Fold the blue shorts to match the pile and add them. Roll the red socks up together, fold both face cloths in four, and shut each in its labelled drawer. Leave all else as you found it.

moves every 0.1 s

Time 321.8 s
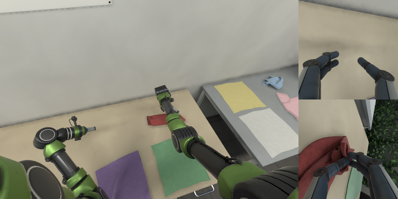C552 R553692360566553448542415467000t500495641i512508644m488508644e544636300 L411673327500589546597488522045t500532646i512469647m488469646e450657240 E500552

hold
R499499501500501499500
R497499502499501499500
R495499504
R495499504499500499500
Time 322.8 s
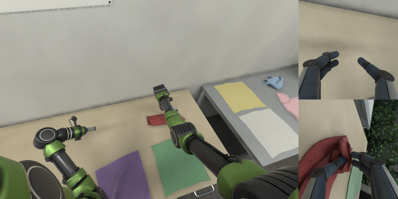C552 R551692361567551446540414468016t500483645i512516646m488516646e543633303 L411673327500589546597488522045t500532646i512469647m488469646e450657240 E500552

Rt500495501i500504501m500504501
Rt500499500
R500499499t500496500i500504500m500504500
R500499500i500505500m500505500
R499498500i500504500m500504500
R499498501t500498500
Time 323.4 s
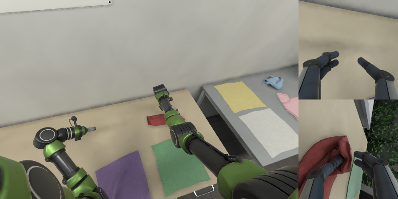C552 R551692362567551446540414468028t500477646i512522647m488522647e542632304 L411673327500589546597488522045t500532646i512469647m488469646e450657240 E500552

R498498501501500501500
hold
R499499500
R499499500
R499499501501500501500
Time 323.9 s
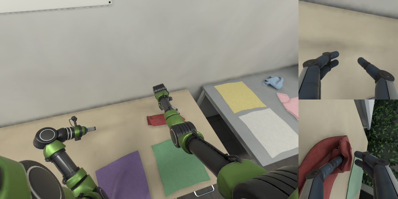C552 R550691362567552446540415467030t500476646i512523647m488523647e542632304 L411673327500589546597488522045t500532646i512469647m488469646e450657240 E500552

R496498503502500502500
R494496504503500504500
R491495506504500504500
R491495506504500505500
R490495507504500505500
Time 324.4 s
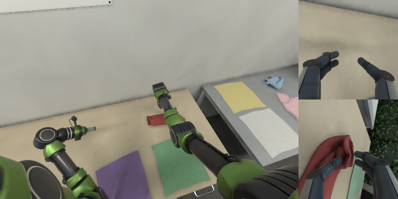C552 R547690365564557449545418464030t500476646i512523647m488523647e542632304 L411673327500589546597488522045t500532646i512469647m488469646e450657240 E500552

R491494507504500506500t500496500i500504500m500504500
R493489505508500510500t500495500i500505500m500505500
R496482502511500514500
R498476499514500517500
R500474497515500519500t500497500i500504500m500504500
